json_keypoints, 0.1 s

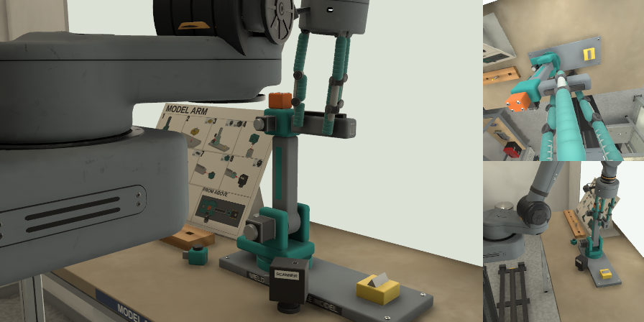R 534 71 282, -1 12 -99, 49 -86 -11, 51. Base. Camera -136 -424 373, 69 70 -19, 71 -71 -1
{"arm": {"points": [534.2, 55.9, 400.8, 516.1, 101.7, 285.8, 551.1, 40.1, 277.8]}, "base": [0.0, 0.0, 0.000]}

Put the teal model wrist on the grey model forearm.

{"arm": {"points": [534.3, 54.5, 407.8, 516.1, 100.3, 292.7, 551.1, 38.7, 284.8]}}
